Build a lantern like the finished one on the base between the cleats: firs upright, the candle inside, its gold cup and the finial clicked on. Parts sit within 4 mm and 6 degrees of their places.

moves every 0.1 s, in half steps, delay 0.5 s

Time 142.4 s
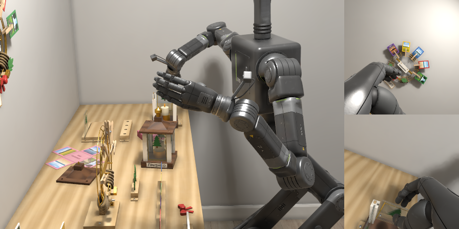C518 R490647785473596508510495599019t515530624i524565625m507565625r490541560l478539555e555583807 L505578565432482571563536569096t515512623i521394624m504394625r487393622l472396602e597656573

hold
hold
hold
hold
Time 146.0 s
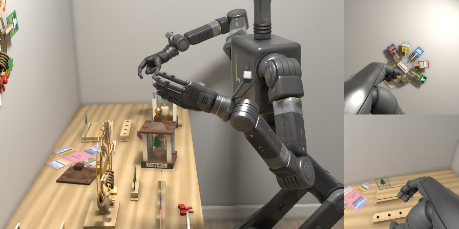C518 R473622759475573436407500536049t515515624i524579625m507579625r490540566l479539559e580568806 L505578565432482571563536569096t515512623i521394624m504394625r487393622l472396602e597656572

B500500499
B498499493
B496497482
B493495468
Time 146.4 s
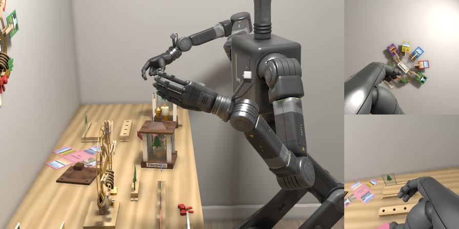C518 R477624758479571432405500530049t515515624i524579625m507579625r490540566l479539559e583571806 L505578565432482571563536569096t515512623i521394624m504394625r487393622l472396602e597656572

B490493455
B487491445
B486490437
B484489430
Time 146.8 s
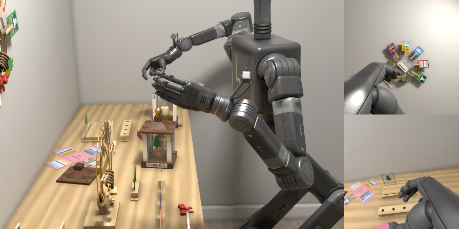C518 R478624759478571433405500531049t515515624i524579625m507579625r490540566l479539559e584571806 L504578566433482572564536568096t515512623i521394624m504394625r487393622l472396602e597656573

B483489426
B483489425
B483489426
B484490431
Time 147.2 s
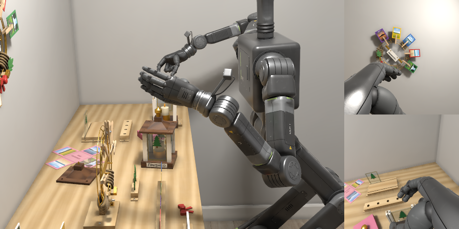C518 R493624776470571436410500543049t515515624i524579625m507579625r490540566l479539559e604571809 L495579581442482580572536560096t515512623i521394624m504394625r487393622l472396602e587656576

B486491437
B487492444
B490493455
B493494467
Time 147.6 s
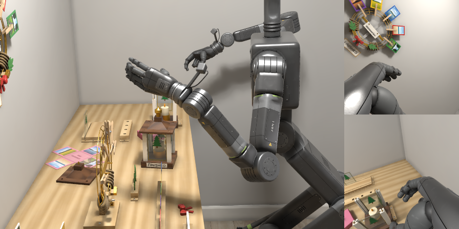C518 R528624803455571445423500564049t515515624i524579625m507579625r490540566l479539559e640571808 L482578614464482592584536540096t515512623i521394624m504394625r487393622l472396602e572656584

B496496479
hold
hold
hold
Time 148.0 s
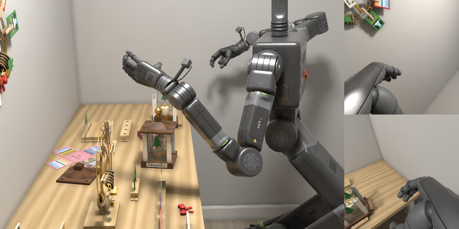C518 R558624816446571455436500577049t515515624i524579625m507579625r490540566l479539559e670571801 L478578639481482597590536524096t515512623i521394624m504394625r487393622l472396602e560656594

hold
hold
hold
hold
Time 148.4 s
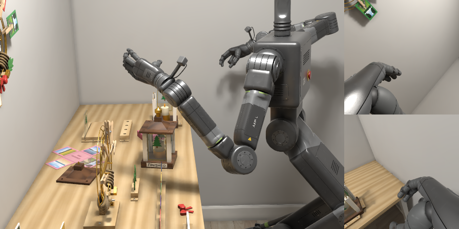C518 R567624820443571457440500580049t515515624i524579625m507579625r490540566l479539559e681571797 L478578647486482598591536519096t515512623i521394624m504394625r487393622l472396602e557656599

hold
Rt501500500i500501501
Rt519504501i500512500m500506501r500500502
Rt543529493i502534494m499526502r499501520l500499507
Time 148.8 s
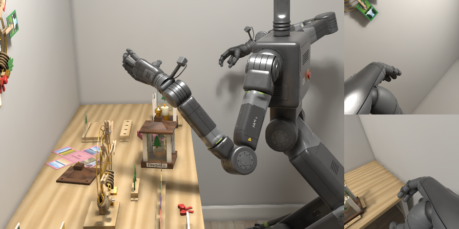C518 R567623819444571457440500580049t515515624i524579625m507579625r490540566l479539559e681571797 L478578646486482597591536519096t515512623i521394624m504394625r487393622l472396602e557656598

Rt552552477i502548484m499549495r495531550l496509531
Rt534568460i502546476m498562478r493583542l486544543
Rt500564456m498545476r493600508l478577521 L498500500
Rt486540471i500514488r497567486l484572494
Rt486516490i500505495r500519490l491537486
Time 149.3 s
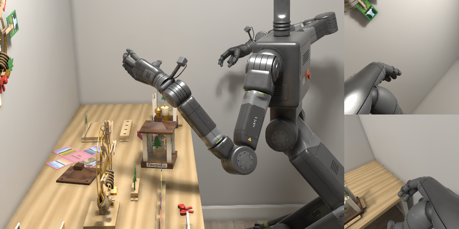C518 R567624819444571457440500580051t519515625i524583626m507580625r490540566l479539559e681571797 L478578646486482597591536519096t515512623i521394624m504394625r487393622l472396602e557656598

Rt495499503i496489510m499492507r501501499l499509493
Rt495485511i490458526m499451522r501478511l501490507
Rt487471513i491427526m500408503r504429507l509454514
Rt475459506i496425513m502408463r506409472l517427491
